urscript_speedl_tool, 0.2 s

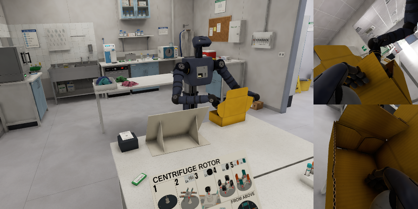R 542 710 1535, 2 100 5, 98 -1 -21, 83, tips 15 -2 125, 21 95 125, 4 96 124, -13 97 121, -27 94 107. L 704 642 1622, -63 67 -39, 55 74 38, 58, tips 15 -10 125, 22 -81 125, 4 -84 125, -12 -84 122, -27 -87 109. Base. Camera 726, -2 34 94, 100 5 0

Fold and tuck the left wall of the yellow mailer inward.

speedl(in_tool([0.000, 0.000, 0.000, 0.00, 0.00, 0.00]), a=5) # right
rq_move(38) # right
set_thumb([0.000, 0.000, 0.000]) # right
set_index([0.000, 0.000, 0.000]) # right
set_middle([0.000, 0.000, 0.000]) # right
set_ring([0.000, 0.000, 0.000]) # right
set_little([0.000, 0.000, 0.000]) # right
speedl(in_tool([-0.015, -0.009, 0.023, 0.26, 0.22, 0.29]), a=5) # left
rq_move(92) # left
set_thumb([0.000, 0.000, 0.000]) # left
set_index([-0.005, -0.005, -0.002]) # left
set_middle([0.000, 0.000, 0.000]) # left
set_ring([0.000, 0.000, 0.000]) # left
set_little([0.000, 0.000, 0.000]) # left
set_base([0.000, 0.000, 0.00])
